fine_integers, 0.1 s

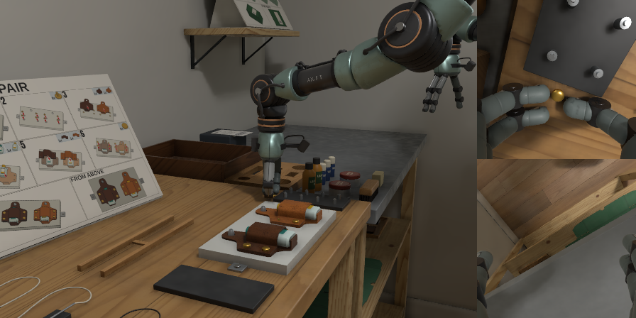R 546 -237 153, 0 0 -100, 0 100 0, 126, tips 0 -75 146, 12 74 147, -12 74 147. L 511 432 0, 0 0 -100, -75 67 0, 12, tips 0 15 129, 12 -14 130, -12 -14 131. Base. Camera -329 1079 326, 81 -54 -22, -56 -83 0
54589,-23683,15323,2,-31395,28,12610,0,-7490,14558,1151,7364,14674,-1152,7364,14674,51115,43238,20,-12818,28623,28,1177,0,1485,12904,1152,-1417,13038,-1151,-1387,13106,0,0,0

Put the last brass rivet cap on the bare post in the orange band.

54570,-23678,15340,2,-31385,32,12610,0,-7487,14560,1152,7360,14675,-1151,7360,14675,51101,43264,19,-12819,28621,32,375,0,1085,12904,1152,-967,13038,-1151,-887,13006,12,-3,0
